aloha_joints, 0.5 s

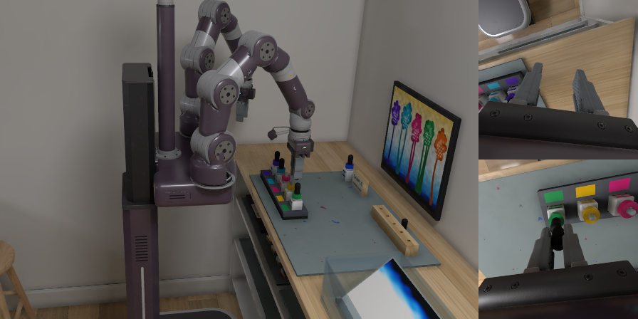R joints -24 4 35 106 -1 36 24, 355 -57 159, 0 -1 -100, -2 100 -1, 18. L joints 45 -3 23 121 0 39 -72, 256 387 204, 0 0 -100, 45 89 0, 46. Torso joints 699. Base. Camera -152 -1610 898, 18 90 -40, 98 -18 4
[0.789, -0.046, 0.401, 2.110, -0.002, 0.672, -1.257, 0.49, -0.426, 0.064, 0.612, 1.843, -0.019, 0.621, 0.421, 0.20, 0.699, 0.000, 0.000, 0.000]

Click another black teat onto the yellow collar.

[0.790, -0.046, 0.401, 2.110, 0.000, 0.673, -1.259, 0.49, -0.568, 0.219, 0.612, 1.709, 0.008, 0.601, 0.528, 0.01, 0.699, 0.000, 0.000, 0.000]
